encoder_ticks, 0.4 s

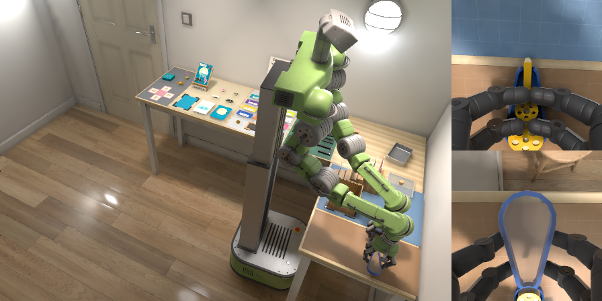R joints 19 -19 75 41 140 119 -57, 471 -335 59, 0 0 -100, -100 5 0, 43, tips 18 -28 145, 18 31 146, -18 23 146, -18 -21 146. L joints -44 33 20 35 34 -106 -106, 478 -184 16, 0 0 -100, 100 -6 0, 0, tips 18 8 130, 18 -5 130, -18 -9 133, -18 9 133. Torso joints 745. Base. Camera 115 -1233 1301, -25 69 -68, 93 37 3
2268,1826,2906,2515,3637,3403,1402,43,18,-28,145,18,31,146,-18,23,146,-18,-21,146,1550,2418,2272,2451,2432,842,840,0,18,8,130,18,-5,130,-18,-9,133,-18,9,133,745,0,0,2048

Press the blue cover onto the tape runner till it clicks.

2268,1827,2906,2514,3637,3403,1402,28,18,4,131,18,-15,124,-18,-21,121,-18,20,125,1550,2418,2271,2451,2431,842,840,26,18,22,131,18,-22,131,-18,-21,131,-18,21,131,745,0,0,2048
